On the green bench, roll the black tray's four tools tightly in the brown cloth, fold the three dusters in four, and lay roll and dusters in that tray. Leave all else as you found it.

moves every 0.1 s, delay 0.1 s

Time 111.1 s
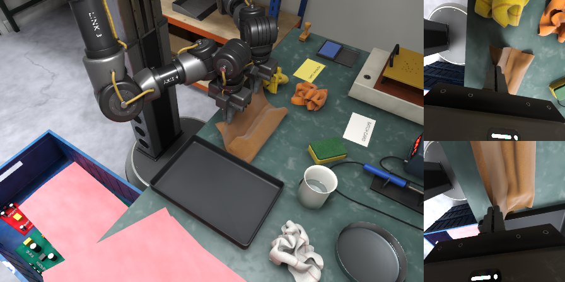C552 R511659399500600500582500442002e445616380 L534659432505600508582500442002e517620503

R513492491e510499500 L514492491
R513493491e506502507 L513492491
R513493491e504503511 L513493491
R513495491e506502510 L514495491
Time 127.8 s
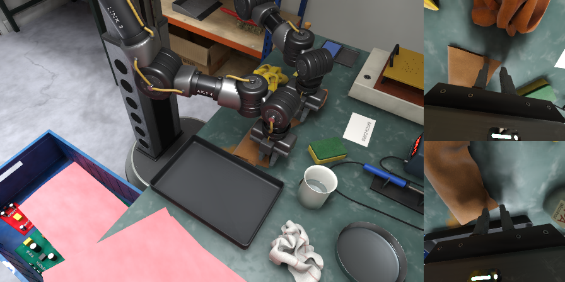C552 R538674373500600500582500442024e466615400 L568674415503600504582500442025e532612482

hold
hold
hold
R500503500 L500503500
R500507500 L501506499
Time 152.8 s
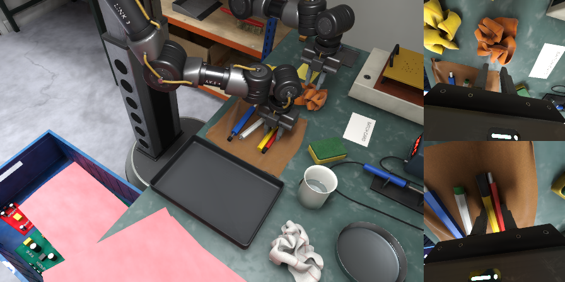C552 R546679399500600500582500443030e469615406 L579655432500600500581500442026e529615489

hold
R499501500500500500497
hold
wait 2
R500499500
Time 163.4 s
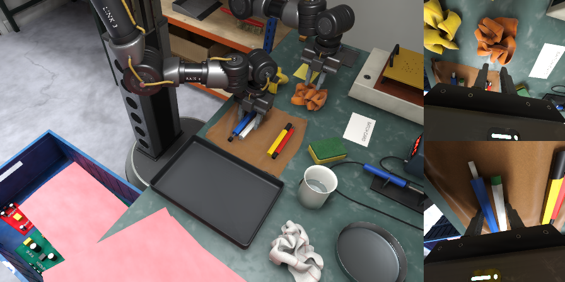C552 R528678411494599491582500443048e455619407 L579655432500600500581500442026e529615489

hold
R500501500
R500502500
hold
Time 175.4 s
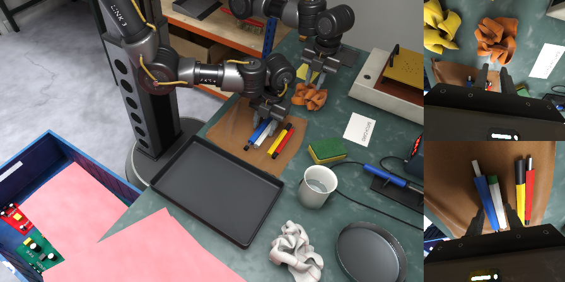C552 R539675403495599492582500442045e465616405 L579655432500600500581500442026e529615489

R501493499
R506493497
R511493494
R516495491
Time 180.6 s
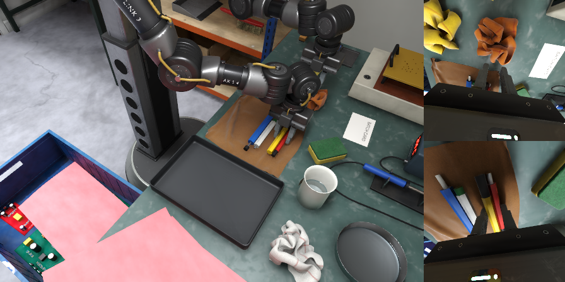C552 R553676395494599491582500442030e480609400 L579655432500600500581500442026e529615489

R497494501
R497494501
R497494502
R497495502
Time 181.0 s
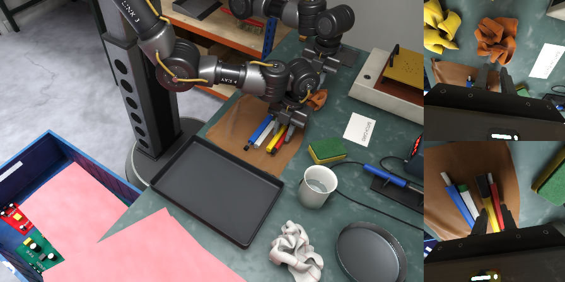C552 R551673395494599491582500442030e478610401 L579655432500600500581500442026e529615489

R495496503
R493497504
R491498505
R490498506
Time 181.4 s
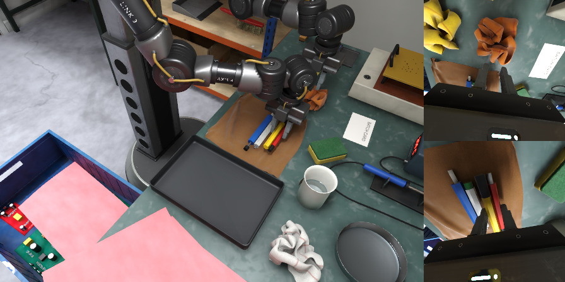C552 R549672397494599491582500442030e475612402 L579655432500600500581500442026e529615489

R490499507
R491499507
R491500506
R492500505
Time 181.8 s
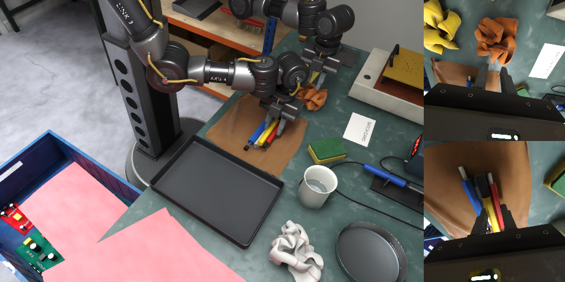C552 R545671400494599491582500442030e472613403 L579655432500600500581500442026e529615489

R493500505
R493500505
R493501505
R493501505
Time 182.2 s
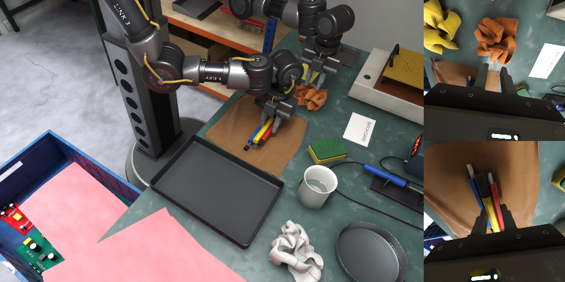C552 R542672402494599491582500442030e468615405 L579655432500600500581500442026e529615489

R493502504
R494502503
R497501502
hold
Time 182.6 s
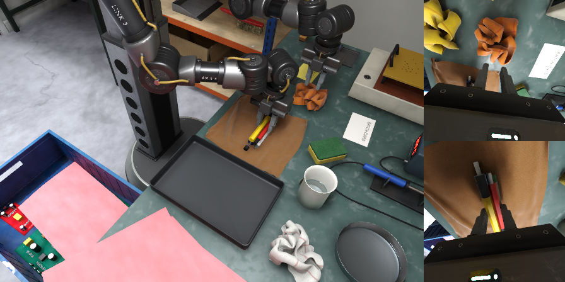C552 R539672403494599491582500442030e466616405 L579655432500600500581500442026e529615489

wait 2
R500501500
hold
R500501500
R500501500
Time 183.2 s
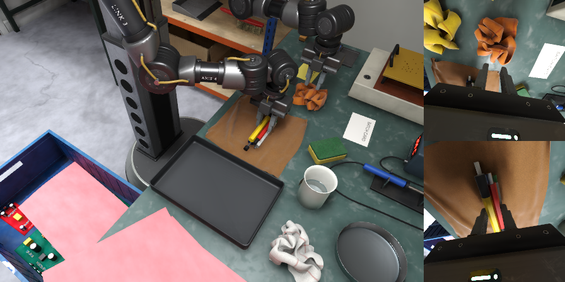C552 R539673403494599491582500442030e466616405 L579655432500600500581500442026e529615489

R500502500
R500502500
hold
hold
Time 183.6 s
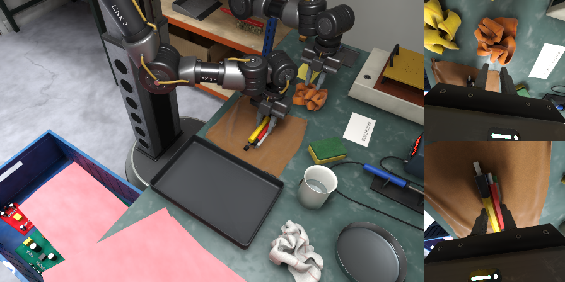C552 R540673403494599491582500442030e466616405 L579655432500600500581500442026e529615489

R500500500
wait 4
R500500500
hold
R500501500500500500510
R500501500500500500504
hold
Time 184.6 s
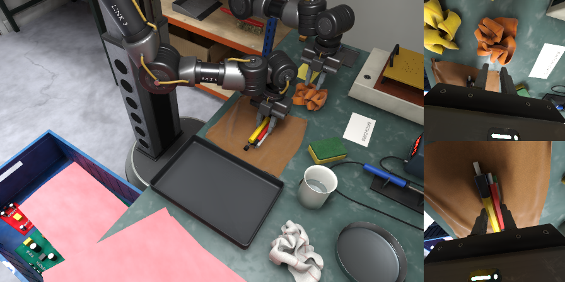C552 R540674403494599491582500442039e466616405 L579655432500600500581500442026e529615489

hold
hold
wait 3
R500499500500500500504
hold
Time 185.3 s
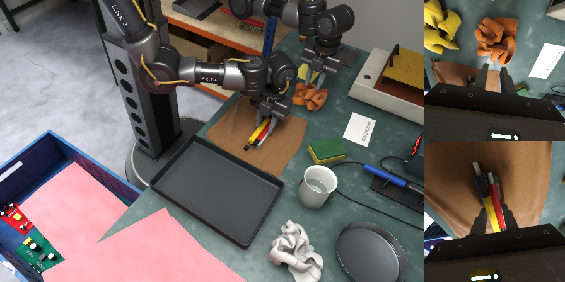C552 R540674403494599491582500442034e466616405 L579655432500600500581500442026e529615489

R500499500500500500507
hold
R500497500
R500495500
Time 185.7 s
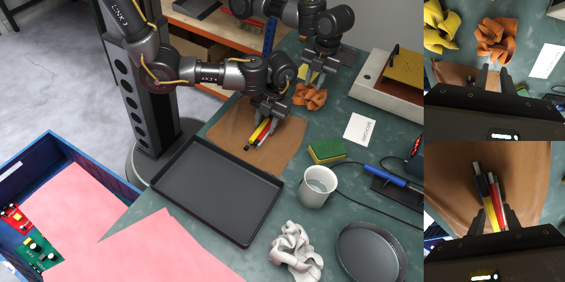C552 R540673403494599491582500442041e466616405 L579655432500600500581500442026e529615489

R500493500
R499492500
R499492499
R499492499
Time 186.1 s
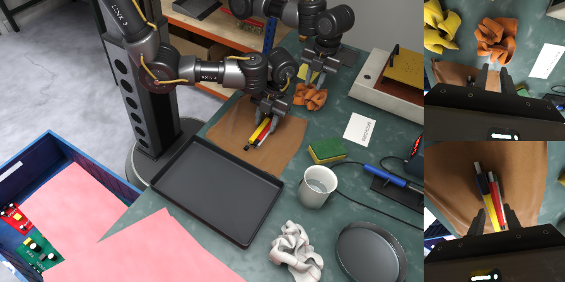C552 R539671403494599491582500442041e466616406 L579655432500600500581500442026e529615489

R499492496500500500497
R499492492501500499500
R499492485 L499500497
R498492479502500499496 L496501491
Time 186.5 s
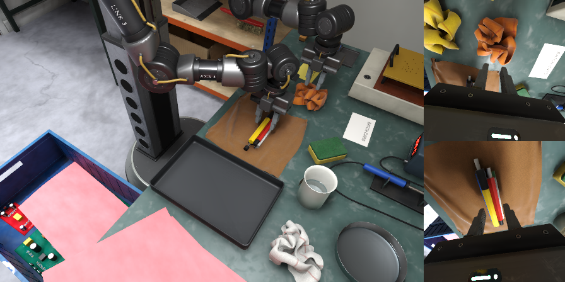C552 R539667401495600492582500442038e465616406 L579655432500600500581500442026e529615489

R499494474502500499500 L494501487
R500498472502500499500 L494502487
R501500471502500499497 L495503487
R501501472502500498500 L495505488
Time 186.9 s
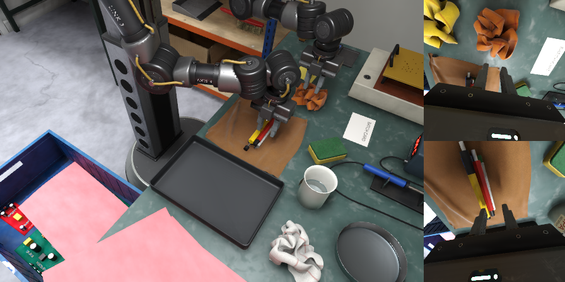C552 R539665390497600496582500442030e465616404 L577656427501600500582500442026e529614487

R502500475 L495505488
R503500479501500499500 L495505488
R504501482501500499497 L496505489
R503502485501500499500 L497507490
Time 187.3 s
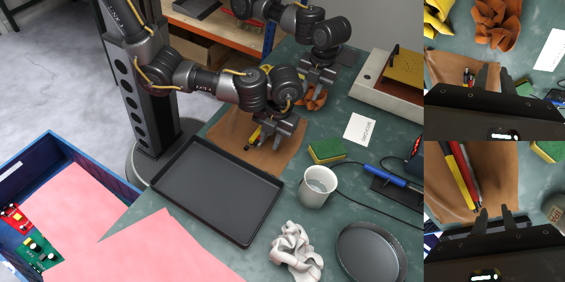C552 R540665379499600498582500443027e467615402 L574658422500600500581500442026e530613484

R503502486 L498509490
R504503488 L498510491
R504504489 L498511491
R504505491501500499500 L498513491
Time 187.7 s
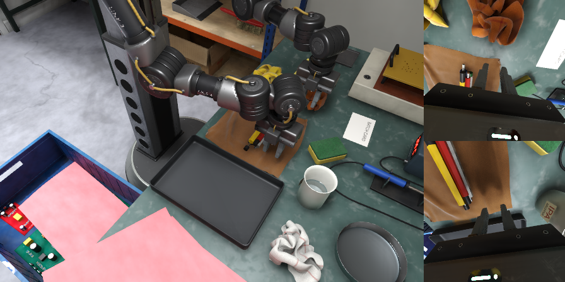C552 R541666374499600499582500443027e469614399 L574662418500600500581500442026e531612483

R504506492501500499497 L498515491
R504507494 L499515491
R503505496 L499512494
L500505497
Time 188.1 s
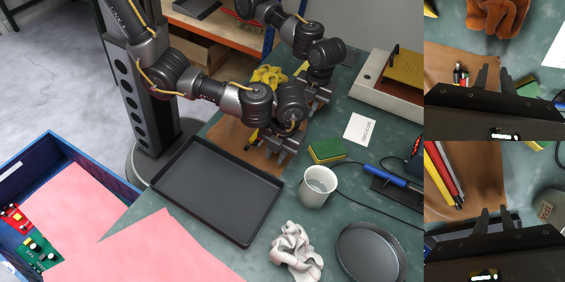C552 R542669371500600500582500443025e470613397 L573668414500600500582500442026e532611480

hold
hold
hold
hold
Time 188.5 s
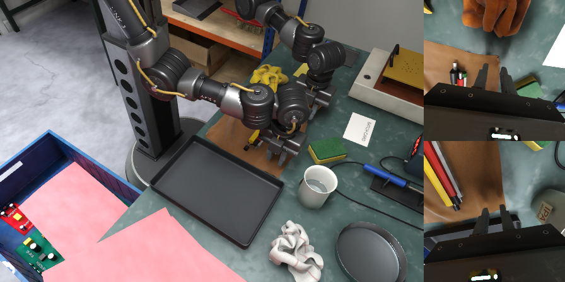C552 R543669370500600500582500443024e471613396 L573669413500600500581500442026e533611480

R501505497 L502505499500500500497
R501510493 L505510498
R502511492 L506511497
R502510494 L505510497
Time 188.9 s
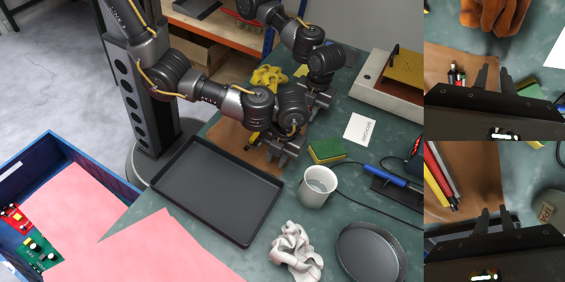C552 R543672368500600500582500442024e471612394 L574672413500600500581500442023e534609479

R501509496 L504509497
R500508498 L502508498
R500507499 L501507500
R500506499 L500506500
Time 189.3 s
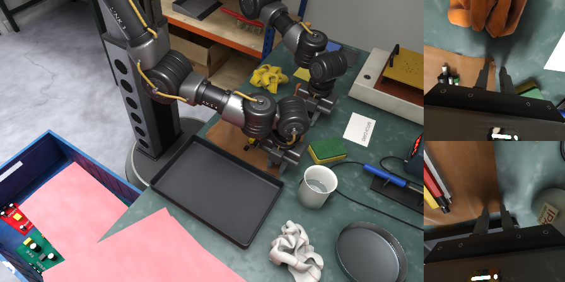C552 R544676367500600500582500443024e472612392 L576676412500600500581500442023e536608477

R501506500 L500506500
R500506500 L500506500
R499505500 L500505500
R500504500 L500503500
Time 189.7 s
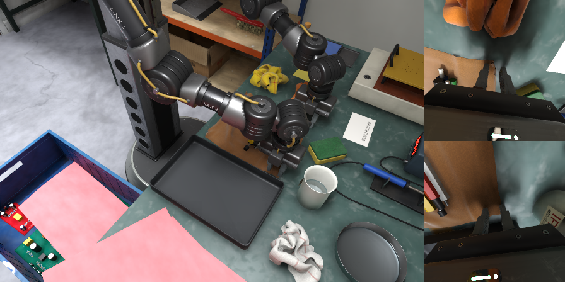C552 R544679367500600500582500443024e472612391 L576679412500600500581500442023e536608477

L500502500
R500501500500500500495 L500502500500500500496
R499501501
R498501501500500500493 L499502501500500501492
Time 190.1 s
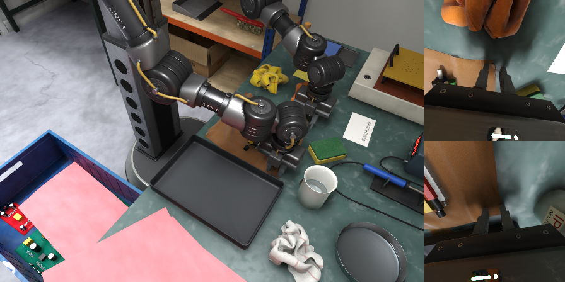C552 R544679367500600500582500442024e472611391 L576679412501600500581500442023e536608477

R498501502 L498502501
R498501502500500500495 L498502502500500500496
R498501502 L497502502
R498501501501500500497 L498502502500500500497
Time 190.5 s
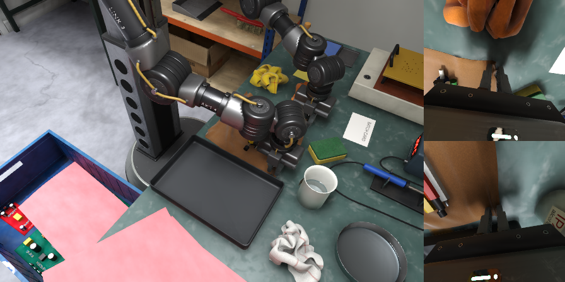C552 R543679367500600499582499443012e471612392 L575679412500600500581500442011e536608477

R498501501 L498502502500500500500
R498501501500500500497 L498502502500500500497
R498501502 L497502502
R497501502500500500497 L497502502
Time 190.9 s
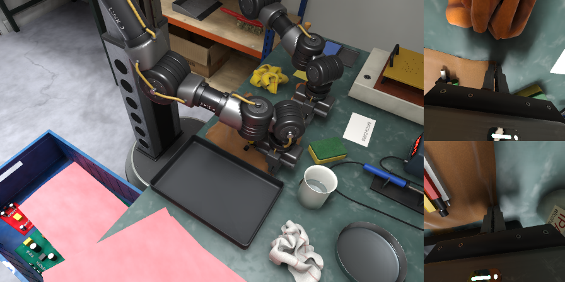C552 R542679368500600500582500443003e470612392 L574679413500600500581500442004e535609478

L497502503
R497501501 L497502503500500500497
R498501501500500501504
hold
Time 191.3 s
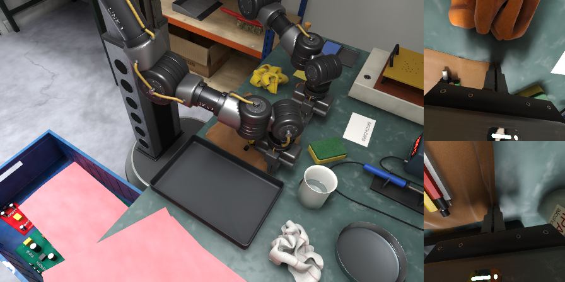C552 R541679368501600500582499443002e469613393 L574679413501600500581499442002e535610479

hold
hold
L498502501500500501504
hold
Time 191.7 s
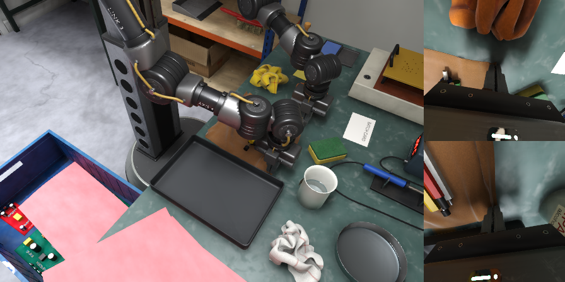C552 R541679368500600500582500443002e470613393 L574679413500600500581500442002e534610479

hold
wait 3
R499499500500500499500 L499499501500500499500
R499495500499500498500 L499496501499500499500
R498492500499500498500 L498494502499500498500
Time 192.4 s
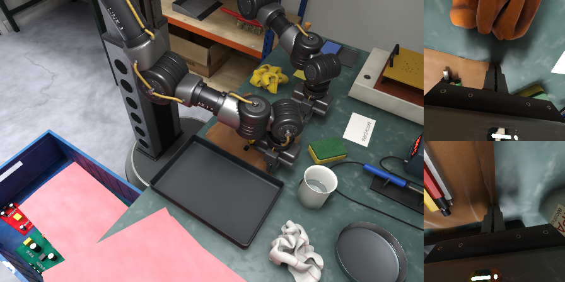C552 R541679368501600499582499443002e468614393 L573678413501600499581498442002e534610480

R498491501499500498500 L498492502499500498500
R498491502498500498500 L498491502499500498500
R498490502498500498500 L498490502498500498500
R496488502498500497500 L496489503498500497500
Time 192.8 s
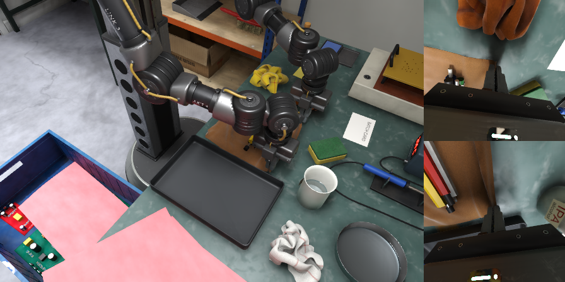C552 R540675369504600497582495443002e466615395 L573675414504600497581495442002e533612482

R495487503497500496500 L495487504497500496500
R493487504497500495500 L494486505497500495500
R492487505497500495500 L492487507497500495500
R490488506496500495500 L492488507497500495500
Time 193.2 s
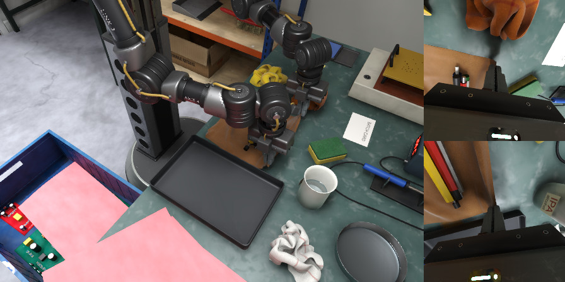C552 R538669371511599493581487443002e459617398 L570669416511599492581487442002e529615490

R489489506496500495500 L491490508496500495500
R489491506496500494500 L490491507496500494500
R490493507496500494500 L490492508496500494500
R489495506496500495500 L490494508496500495500
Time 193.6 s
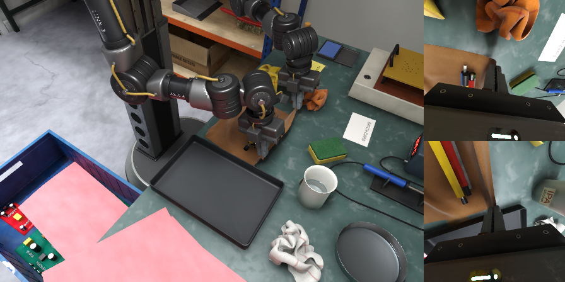C552 R533665374519597486580476444002e448620398 L566665420519597487579476444002e529618500

R489496506497500495500 L491496507496500495500
R490497506497500495500 L491497507497500495500
R491497506496500495500 L491498507497500495500
R491498505496500495500 L491498507497500495500
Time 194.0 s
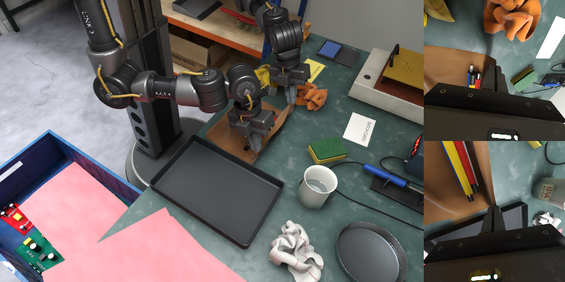C552 R529663377526595481577467446002e438620394 L561663423526595481577468445002e532618509

R491499505497500495500 L492499506497500495500
R494500503 L495500504
R497501501 L499500502499500499500
hold
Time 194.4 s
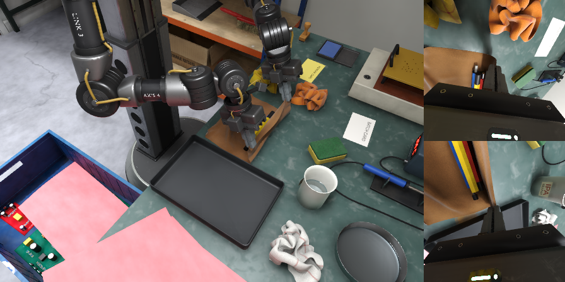C552 R526663378531593479576463447002e433619388 L559663424530593478575462446002e537617514

hold
hold
hold
hold
R497500503497500496500 L496501503498500497500
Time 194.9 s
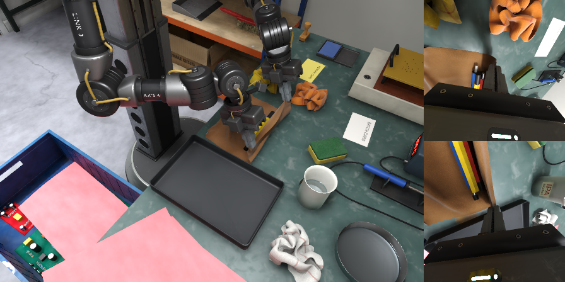C552 R526663378530593479576463447002e433619388 L559663424531593478576462446002e537617514

R493501507495500493500 L491502506496500493500
R489503506495500493500 L490503507495500492500
R490504507496499493500e507471443 L491504506495500494500
R491506507497499493500 L491505505495501495500
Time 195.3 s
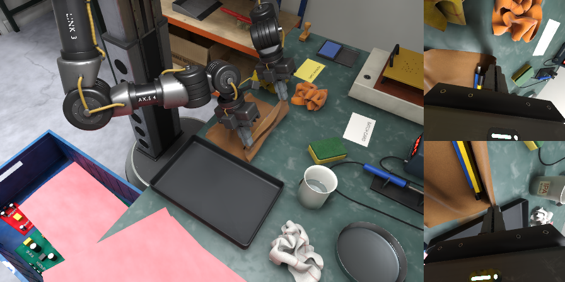C552 R524663380538588472572453449002e432608362 L556663427539588473572452449002e554610517

R491507507497500494500 L491506505496501494500
R492508506496500494500e539475470 L492507505496500494500
R493510507496500494500 L491508504496500494500
R492510502495501494500 L494509505496500494500
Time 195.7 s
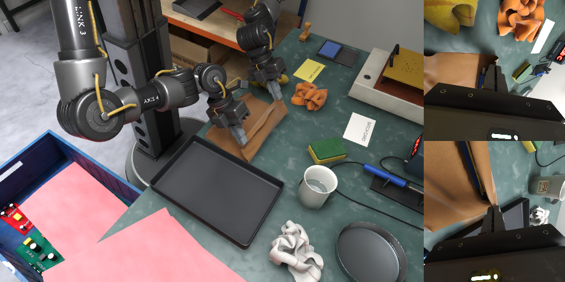C552 R520666384547582468567443453002e447598349 L552666429546582467567443453002e569599507

R493507499495501495500 L497508505497500494500
R495506499496500496500e524499508 L498507504498500495500
R497507502497500497500e513506512 L498506503498500496500
R497506502497500496500e510508514 L498505502497500496500
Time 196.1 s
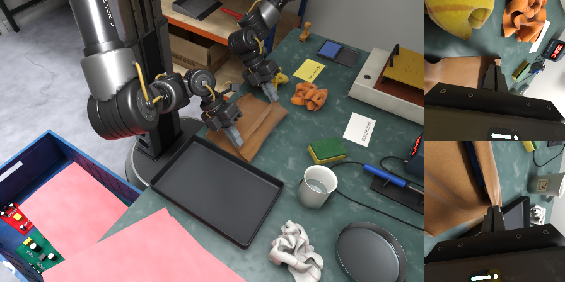C552 R518669384553577463563436456002e459596351 L551670430553576462562435456002e572593494

R499505500497500496500e508508515 L498505501497500496500
R500504500497500497500e504508512 L500504500498500497500
R500503500498500498500
hold
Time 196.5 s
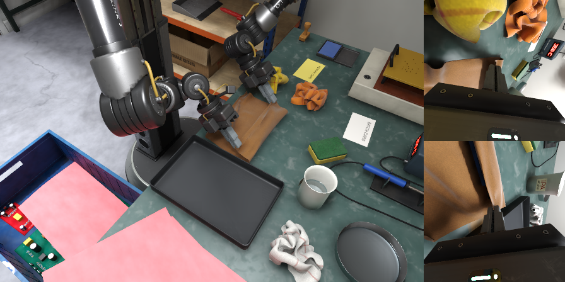C552 R518671384556573461560431458002e461598354 L550671430556572460559431458002e572591487

hold
hold
R500500500
hold
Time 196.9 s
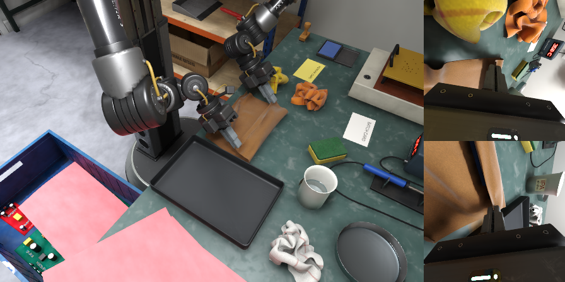C552 R518671384557572460559430459002e461599355 L550671430556572460559431458002e572591487

hold
R500501500 L500501500
R501502500e493504501 L501502500
R501503499e489505502 L501503500
R500504499e490504501 L501504499
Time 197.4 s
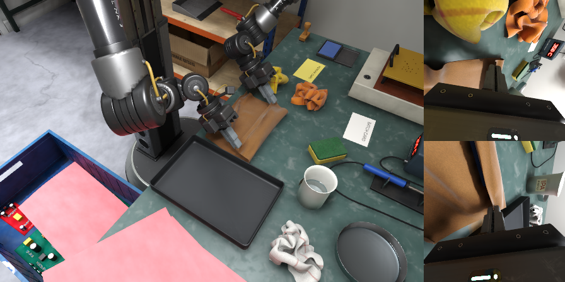C552 R518672384557572460559431459002e459600356 L551672430556572460559431458002e571592488

R500504500e491504502 L501504499
R501504500e491504502 L500504500
R501503499e491504502 L500503500
R501503499e492504502 L500503499
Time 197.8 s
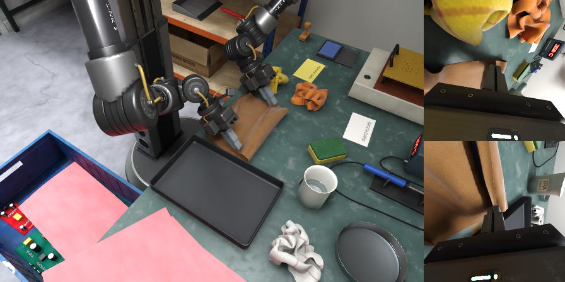C552 R518674384557572460559431459002e455602356 L551674430556572460559431458002e570593489

hold
R500501500500500500511 L500501500500500499511
R499500501
L500500501
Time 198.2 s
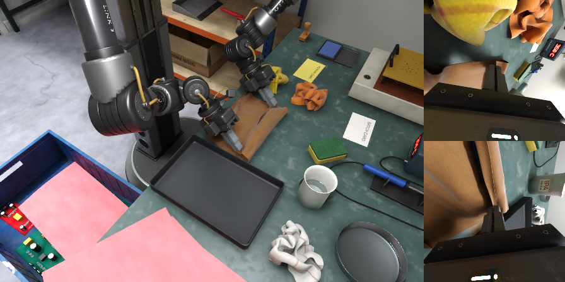C552 R519675384557572460559430459010e454603357 L551675430557572460558430458002e570593488

hold
hold
hold
hold
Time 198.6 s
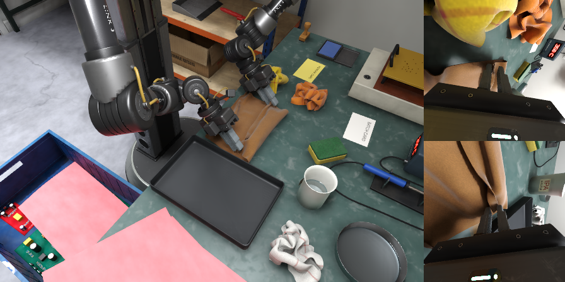C552 R518674384557572460559430459013e454603357 L551675430557572460558430458013e570593488

R498499501501500501500 L497499501501500501500
R495498503502500502500 L495498503501500502500
R494497504502500502500 L494497504501500503500
R494496505501500502503 L494496504502500503503
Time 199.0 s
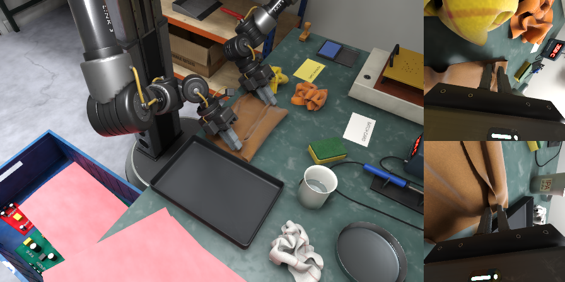C552 R517674385555574462560433457013e453602356 L549674431555574461560432457013e571593490

R493496505501500503500 L493496505502500503500
R492496505502500504503 L492495506502500503505
R491495506505500506500 L490495506504500506500
R490494508507501509503 L488494506507500510503
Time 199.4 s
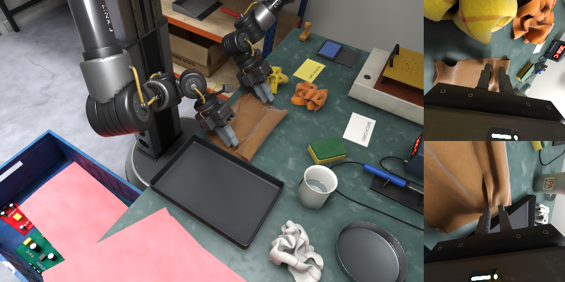C552 R514672387552577464564437456018e453602355 L546672433552577463563437455018e571594493

R488492510508500512500 L487492508508499511500
R488490512508500511503 L488491509507500511500
R489492509507500510500 L489493507506500510500
R491495507506499509500 L492496506506500509500
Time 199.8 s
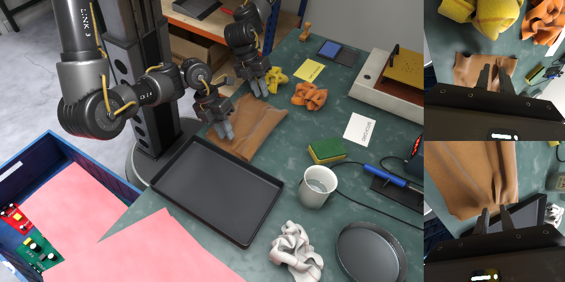C552 R509668392537589474573455448024e433606358 L540669437536590474573456448021e557608518

R491498505506499508500 L492497504506500508504
R492499504506500509500 L492499505506500509500
R492501504507501510503 L492500505506499509500
R492501504507501510500 L491502506507499510500
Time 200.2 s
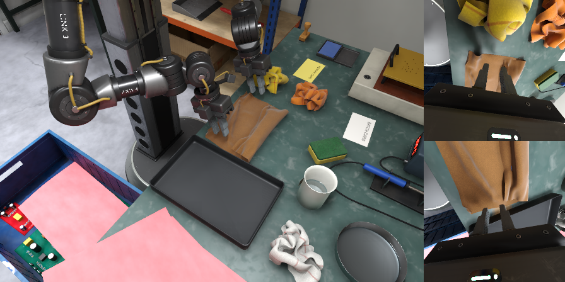C552 R505668394525595482578469446027e419614377 L537668439525595482577470444025e541616524

R492501505506501510500 L492501505507500510503
R494501504506500510500 L492502504507500510500
R494502504507500511503 L493502503507500510500
R494502505507501511500 L493502504508500510500
